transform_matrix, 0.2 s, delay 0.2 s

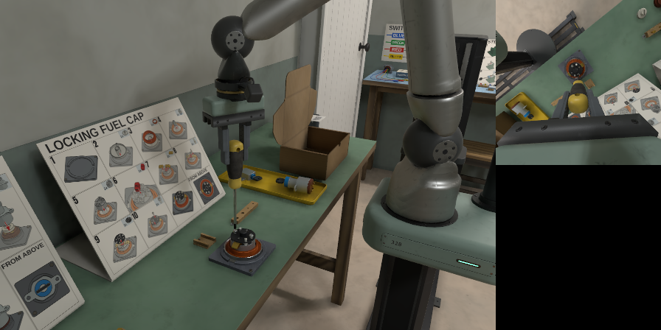R 301 -336 1030, 1 1 -100, 86 -51 0, 31. Base. Camera 915 37 1327, -80 -44 -40, -49 87 1
matrix: 0.507 0.862 0.006 0.301 0.862 -0.507 0.012 -0.336 0.014 -0.001 -1.000 1.030; gripper: 0.031
base: 0.000 0.000 0.000

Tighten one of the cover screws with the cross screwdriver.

matrix: -0.368 0.930 -0.005 0.302 0.930 0.368 0.013 -0.336 0.013 0.000 -1.000 1.030; gripper: 0.000
